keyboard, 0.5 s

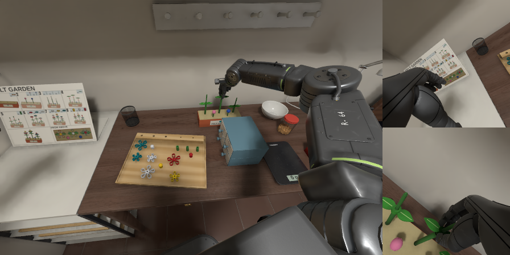R 167 413 638, 0 100 0, -7 0 100, 10, tips 12 28 104, 20 50 105, 5 51 105, -9 34 52, -18 34 47. L -458 240 179, 0 100 0, 36 0 -93, 81, tips 13 10 103, 18 -89 104, 3 -90 105, -11 -90 102, -24 -88 86. Base. Head -21 46. Camera 594, 0 72 70, 100 0 0

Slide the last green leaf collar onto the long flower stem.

R> f2 s1 x3
